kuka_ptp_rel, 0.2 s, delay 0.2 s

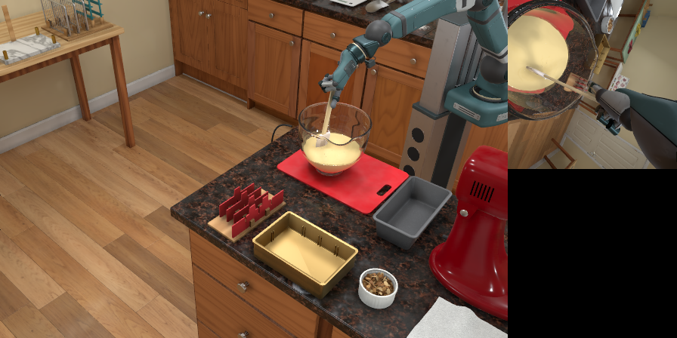R joints 98 29 78 18 -82, -75 -718 1189, -68 -52 -52, 70 -66 -25, 0, tips 66 95 80, 23 46 58, 5 45 54. Torso joints 641. Base. Camera 968 -1634 1915, -66 45 -60, 55 83 1

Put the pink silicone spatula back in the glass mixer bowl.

PTP_REL {A1 -0.93, A2 -1.13, A3 -3.65, A4 5.53, A5 2.38}
SET_index({index_x -0.2, index_y -0.9, index_z 1.5})
